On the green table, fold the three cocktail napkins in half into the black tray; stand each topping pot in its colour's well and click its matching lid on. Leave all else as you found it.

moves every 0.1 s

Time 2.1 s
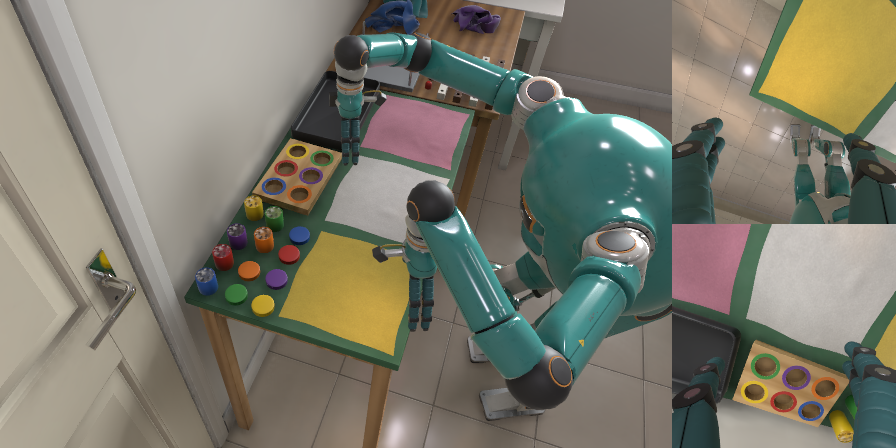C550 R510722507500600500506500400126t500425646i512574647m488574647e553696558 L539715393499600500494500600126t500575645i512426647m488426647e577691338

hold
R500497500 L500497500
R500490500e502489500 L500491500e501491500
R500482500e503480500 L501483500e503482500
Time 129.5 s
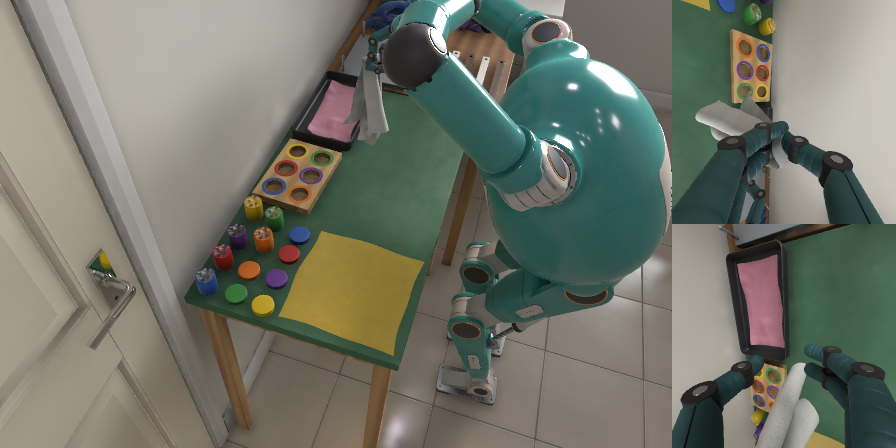C550 R539702547460591514586542470044t500469646i512530647m488530646e584676604 L522670509433570523434429523000t500501643i512497646m488495647e531616428

R505500508
R504500506498500500500
R504501504494500501500
R504501504491501502500 L500500500
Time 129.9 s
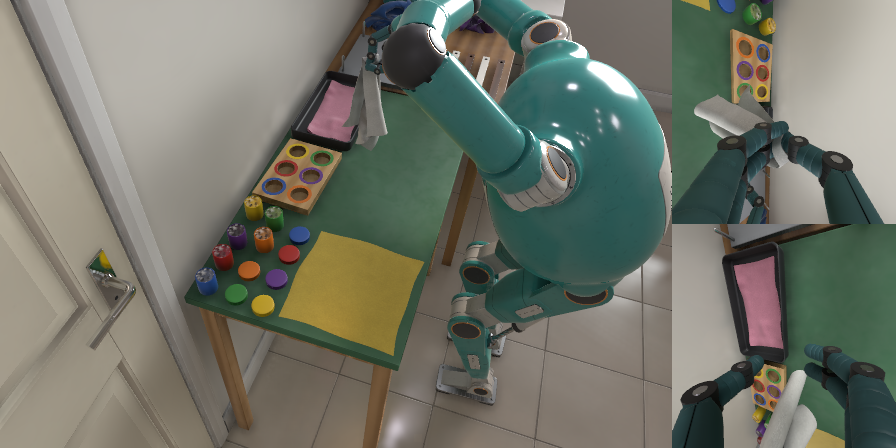C550 R541702549459591508585541468044t500469646i512530647m488530646e591676608 L522670509433570523434429523000t500501643i512497646m488495647e530616428

R505502503490501502500
R505504502490500502500
R504505502489500502500
R504506502488500502500
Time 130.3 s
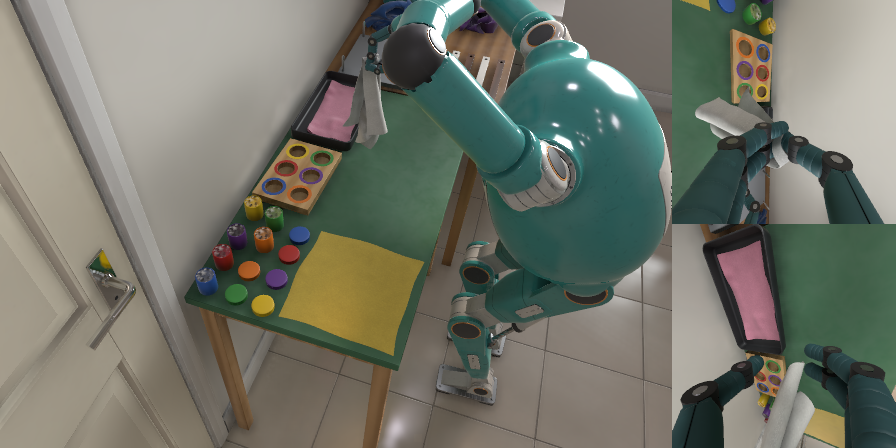C550 R543704550456590494584538461044t500469646i512530647m488530646e603678612 L522670509433570523434429523000t500501643i512497646m488495647e530616428

R504507502488500502500
R504509502488501502500
R504509501487501503500
R504509501487500503500
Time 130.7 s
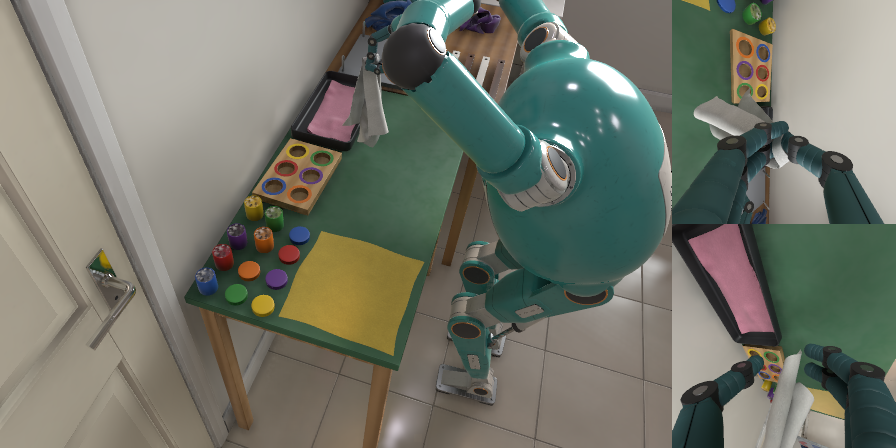C550 R544708550453585478582533453044t500469646i512530647m488530646e619679615 L522670509433570523434429523000t500501643i512497646m488495647e530616428

R504510501487500503500
R504510501487501503500
R503509500488501502500
R502509500488500502500
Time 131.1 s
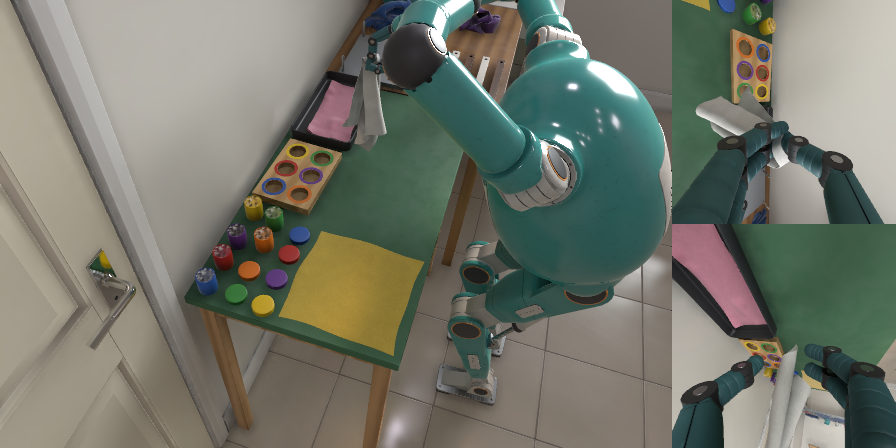C550 R546712550449578463581527447044t500469646i512530647m488530646e633681616 L522670509433570523434429523000t500501643i512497646m488495647e530616428

R502510500487500502500
R502510499487501503500
R502510497488501503500
R501510497488501502500
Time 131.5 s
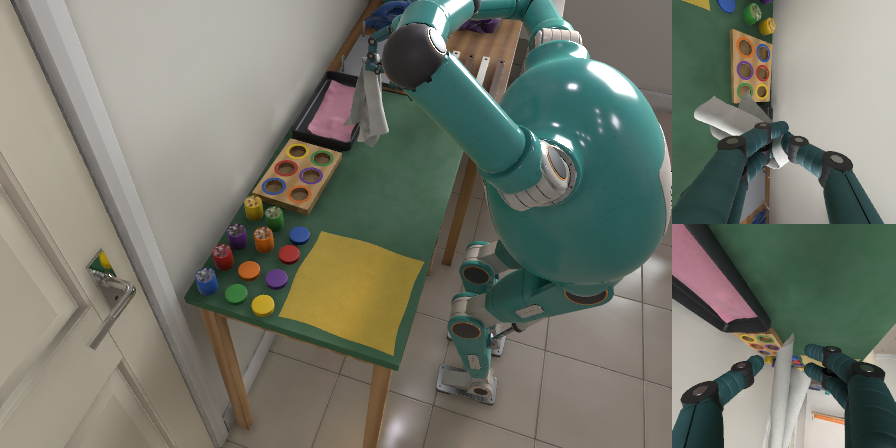C550 R546716548446567449579520442044t500469646i512530647m488530646e641694614 L522670509433570523434429523000t500501643i512497646m488495647e530616428

R500510496488501502500
R500511494489500502500
R500511494489500502500
R499510494489501502500
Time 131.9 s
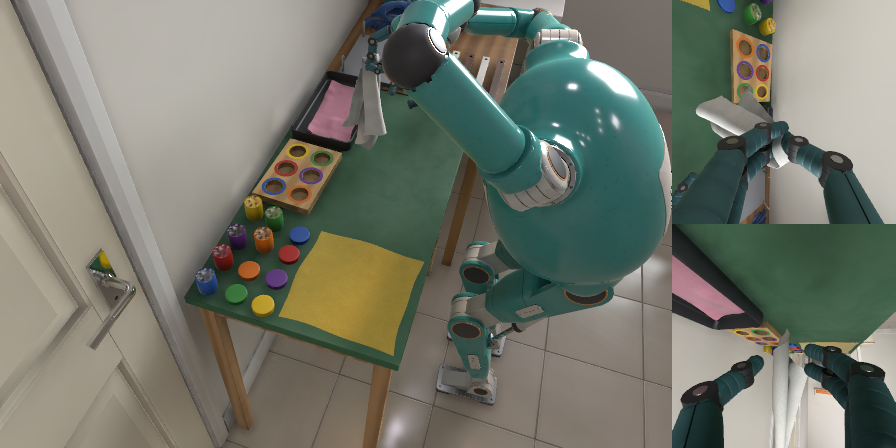C550 R546720546444555438578512439044t500469646i512530647m488530646e645706610 L522670509433570523434429523000t500501643i512497646m488495647e530616428

R499509493490501502500
R499509493491500502500
R499509493491500502500
R499509494491501502500
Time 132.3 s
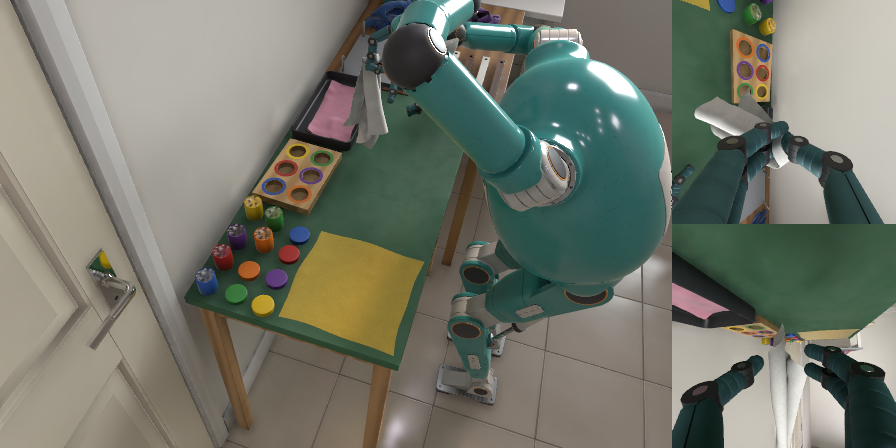C550 R545724543442544432578505437044t500469646i512530647m488530646e648716605 L522670509433570523434429523000t500501643i512497646m488495647e530616428

R499508494492501502500
R499507494493500501500
R499506495494500501500
R499506496495500501500
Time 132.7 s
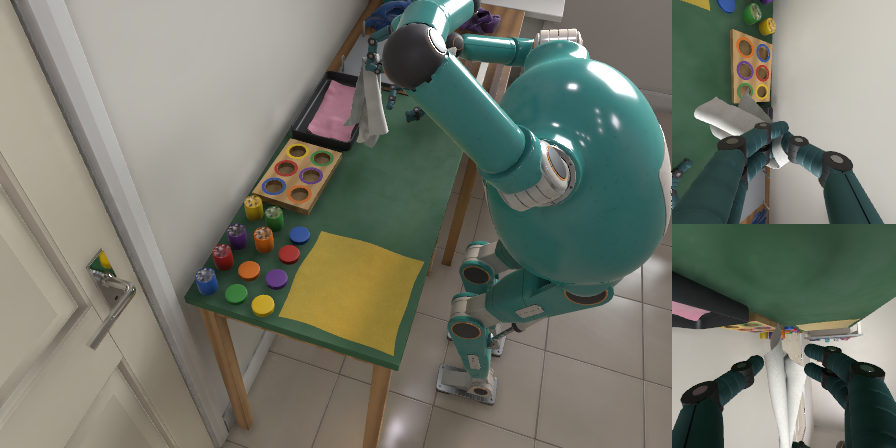C550 R545727540441536428577501437044t500469646i512530647m488530646e650723601 L522670509433570523434429523000t500501643i512497646m488495647e530616428

hold
R500501499
hold
hold
hold
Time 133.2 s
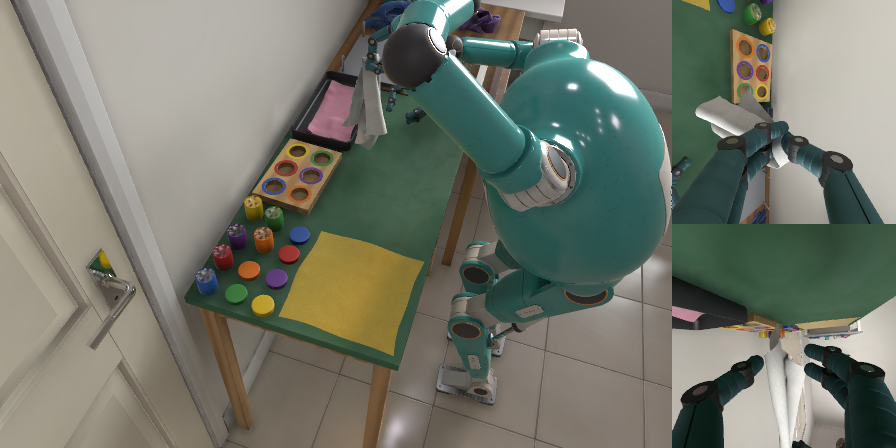C550 R545727540441534427578500437044t500469646i512530647m488530646e651725600 L522670509433570523434429523000t500501643i512497646m488495647e530616428

hold
hold
hold
hold
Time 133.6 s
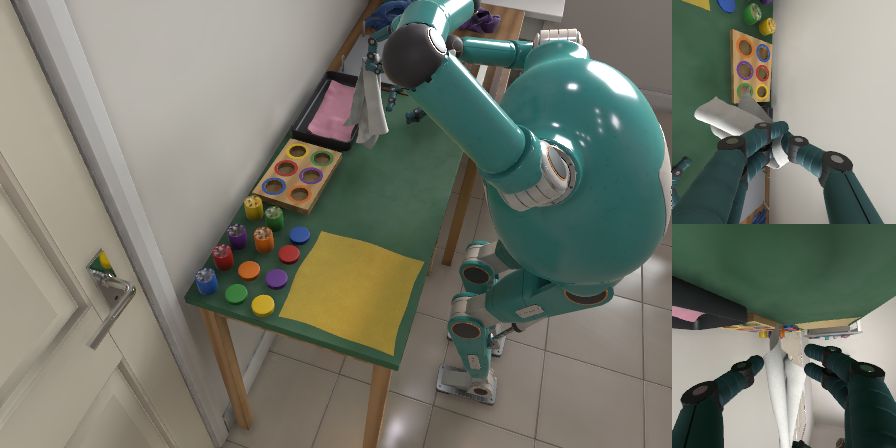C550 R545727540441534427578500437044t500469646i512530647m488530646e650725600 L522670509433570523434429523000t500501643i512497646m488495647e530616428

hold
hold
R498499500500499500500 L500500500500502500500
R497497500499497500500 L500500500500505500500e492508494
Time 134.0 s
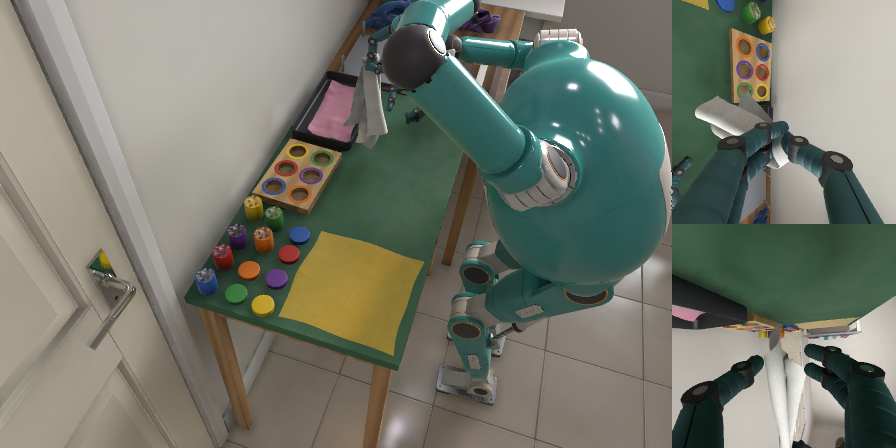C550 R545727540442534426578500438044t500469646i512530647m488530646e650725600 L522670509433570525434429525000t500501643i512497646m488495647e530616428

R496497499499496500500 L499500499500507500500e489512492
R495497499500496500500 L499500499500508500500e489512490
R495496499500495500500 L500500499500508500500e488513490
R494495499499495500500 L501500499500509500500e487516490
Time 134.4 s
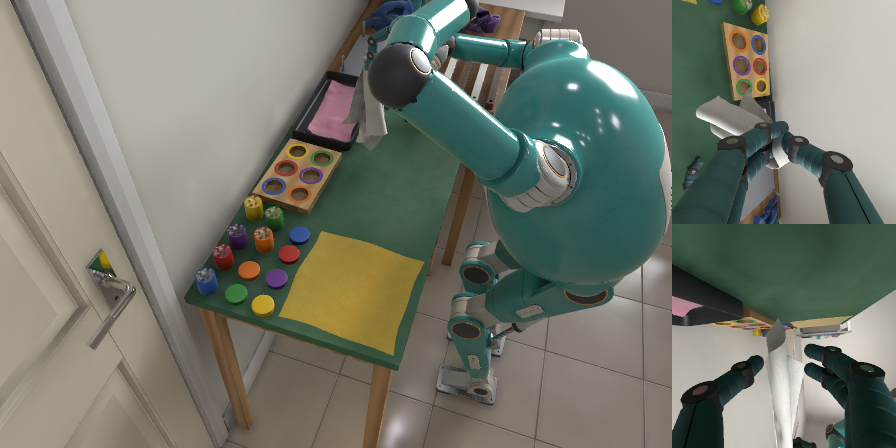C550 R543725539447534422583499444044t500469646i512530647m488530646e645725601 L522670509437570533438429533000t500501643i512497646m488495647e525622424

R494495499499495500500 L500500499500510500500
R494495499499494501500 L500500499500510500500
R494495499500494501500 L501499499500511500500
R493495499500494500500 L501500499500512500500
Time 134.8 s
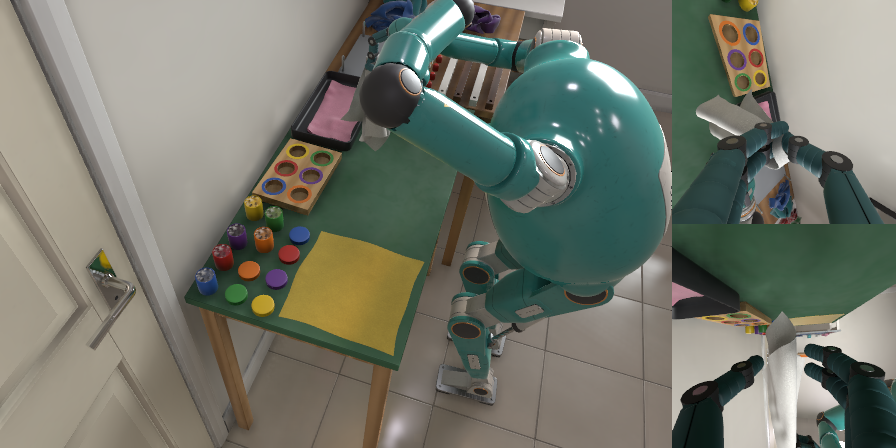C550 R540723539454533418587500451044t500469646i512530647m488530646e638726601 L522670509443571542444429542000t500501643i512497646m488495647e522626418

R492494499499493500500 L501500498500512500500
R492494499499493500500 L501501498500512500500
R492494499499493500500 L501500499500513500500
R492493499499493500500 L502500499500513500500
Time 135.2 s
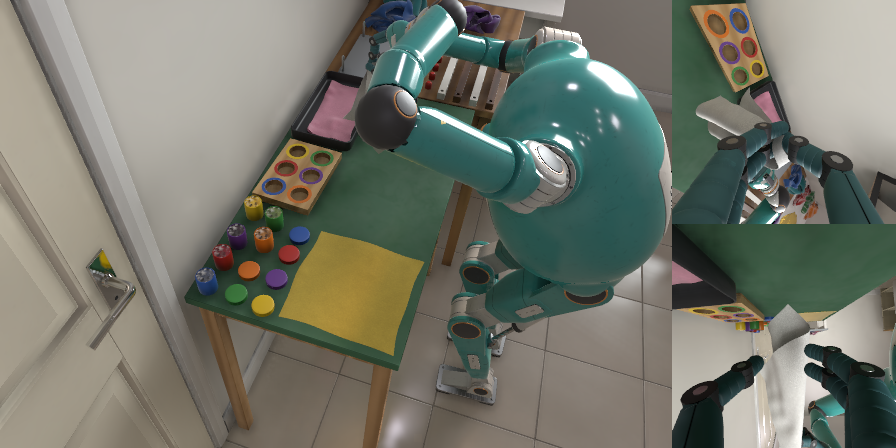C550 R537720538463531412592499461044t500469646i512530647m488530646e629726602 L523670508452570552453429552000t500501643i512497646m488495647e520631411

R492494498499492500500 L502500498500513500500
R492494498499492501500 L502500498500514500500
R492493499500493500500 L501500498500514500500
R492493499500493500500 L501500498500514499500
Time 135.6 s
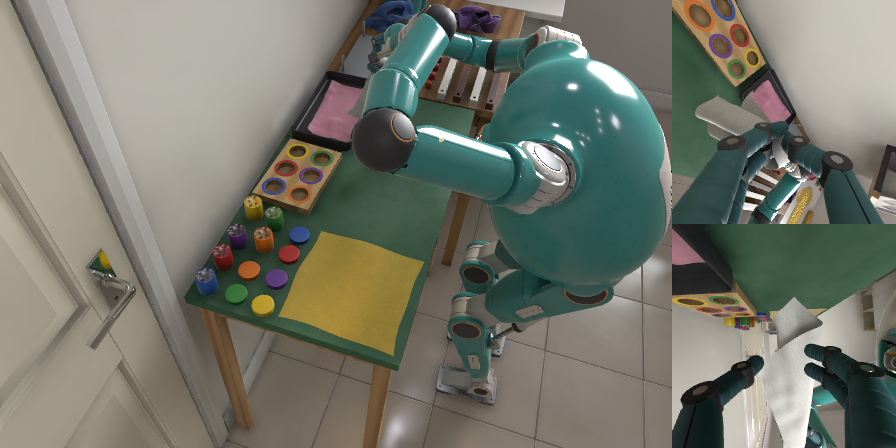C550 R534717537473530409596499472044t500469646i512530647m488530646e620726602 L524670508464571561465429561000t500501643i512497646m488496647e519635403

R491493498499492500500 L502500499500514499500
R491494498499492500500 L503500499500513500500
R492494499499493501500 L503500498501513500500e502506487
R493494499499493501500 L503500498500513500500
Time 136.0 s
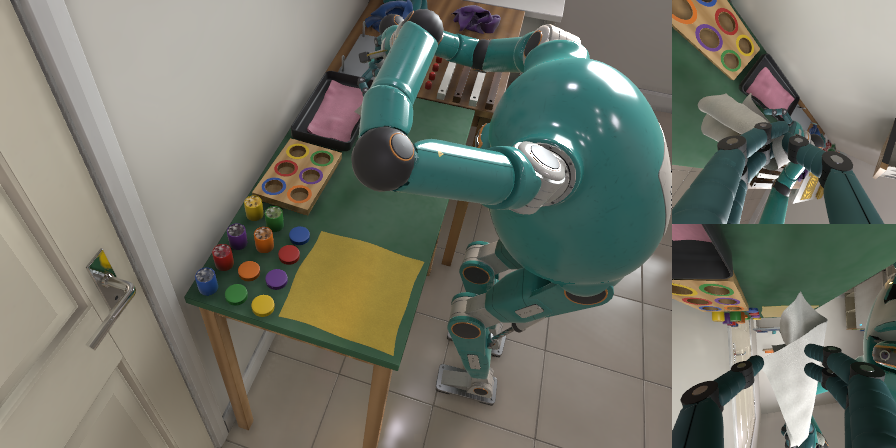C550 R530714537484528405599499483044t500469646i512530647m488530646e610725600 L526670507477570567478429567000t500501643i512497646m488496647e519639397

R492493498500493500500 L504500498500513500500
R492494498500493500500 L504501498500513499500
R492494499499493500500 L503500498500513500500
R493494499499493500500 L504500498500512500500
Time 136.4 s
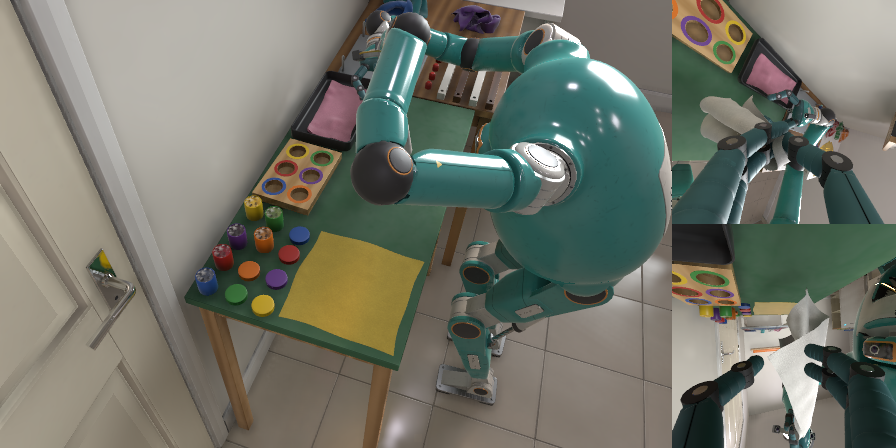C550 R527711536495528404600499494044t500469646i512530647m488530646e601723598 L528670507490571570491429570000t500501643i512497646m488496647e519643394

R493494498499494500500e483493498 L505500498500511500500
R493494498499494500500 L504500498500511500500
R494495499500495500500 L504500498500511499500
R494495499500495501500 L504500498500510500500
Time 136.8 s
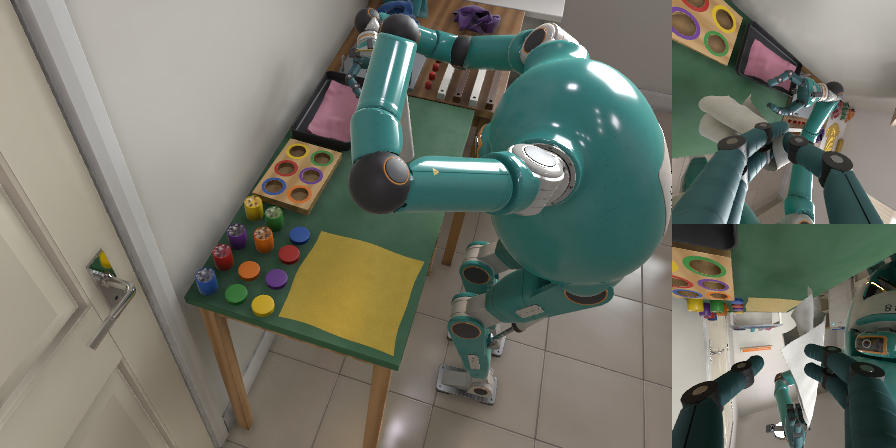C550 R524709535503527404600499503044t500469646i512530647m488530646e594720597 L530670506502571571502429571000t500501643i512497646m488496647e518646392

R495496499500495501500 L504500499500508500500e495510502
R495496499499496500500 L504500499500508500500e491518506
R496497499499496500500 L503501500500507500500e486528512
R496498499500497500500 L502501499500506500500e484535514
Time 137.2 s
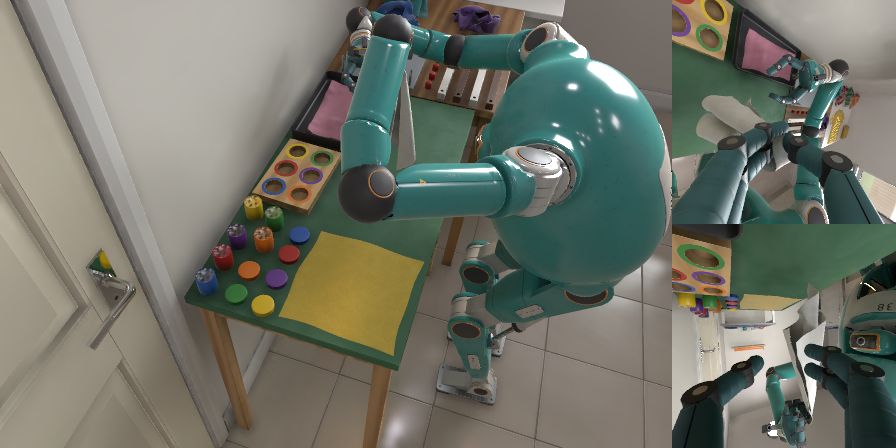C550 R523707535509526404600500509044t500469646i512530647m488530646e588718595 L532670505510571570511429570000t500501643i512497646m488496647e514654395

hold
L500500500e496508504
hold
hold
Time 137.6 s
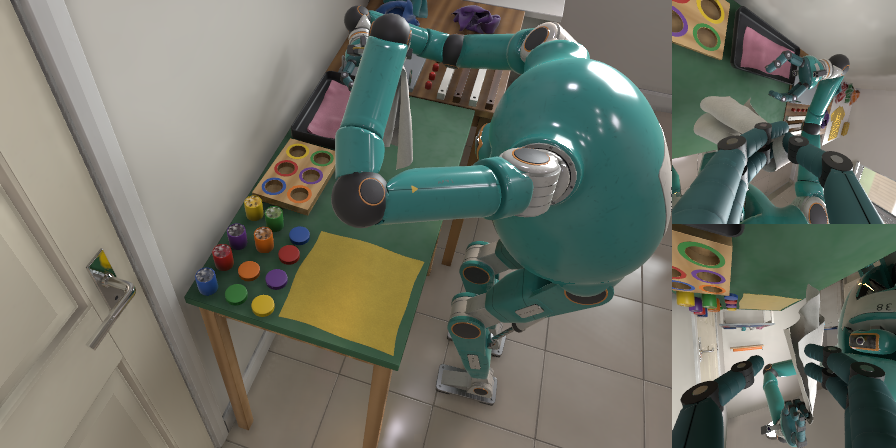C550 R522707535510526404600500510044t500469646i512530647m488530646e587718594 L532670505511571570512429570000t500501643i512497646m488496647e512660397

hold
hold
hold
hold
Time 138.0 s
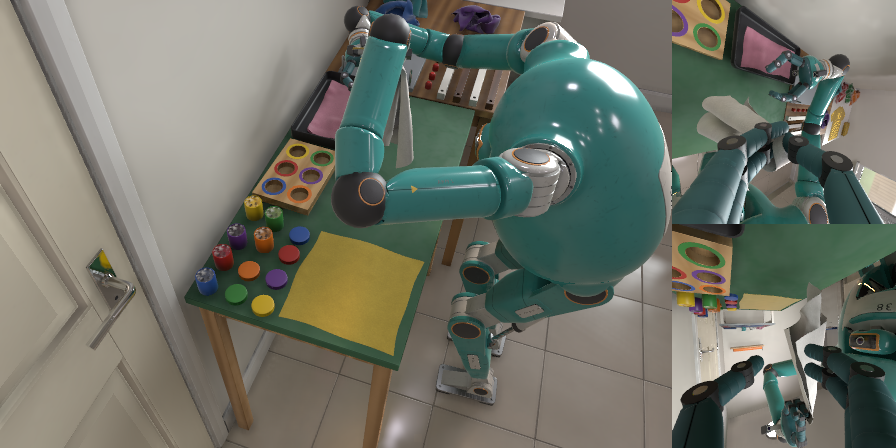C550 R522707535510526404600500510044t500469646i512530647m488530646e587718594 L532670505511571570512429570000t500501643i512497646m488496647e512660397

hold
hold
hold
hold
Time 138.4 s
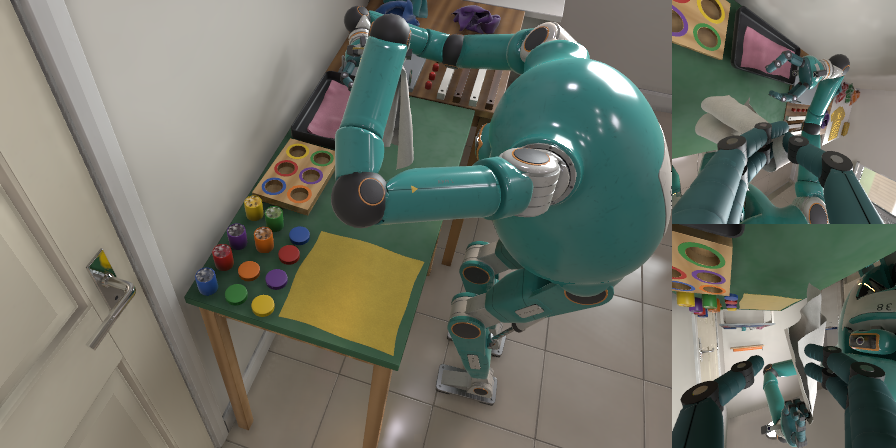C550 R522707535509526404600500510044t500469646i512530647m488530646e587718594 L532670505511571570512429570000t500501643i512497646m488496647e512660397

hold
hold
hold
hold
hold
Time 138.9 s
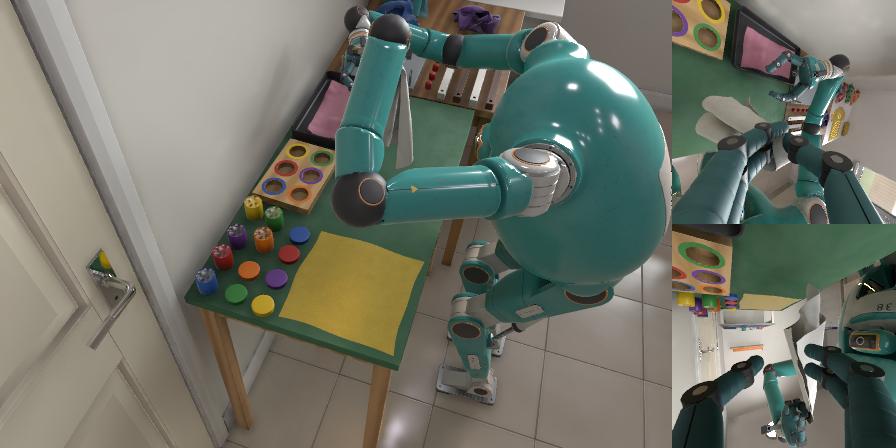C550 R522707535509526404600500510044t500469646i512530647m488530646e587718594 L532670505511571570512429570000t500501643i512497646m488496647e512660397

R501500497500497500500
R503500494500495500500
R504500492500494500500
R505500491500493500500
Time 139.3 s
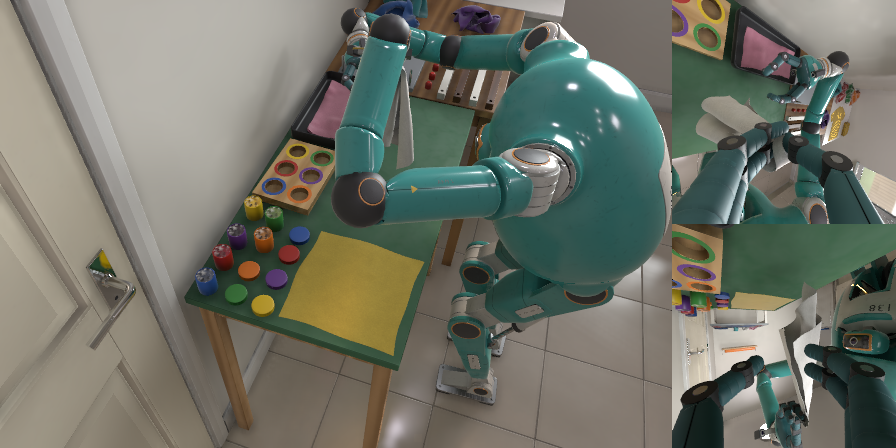C550 R524707532517526405599500517044t500469646i512530647m488530646e585718593 L532670505511571570512429570000t500501643i512497646m488496647e512660397

R505500489500492500500
R505500489500491500500
R505500489500491500500
R505500489500492500500
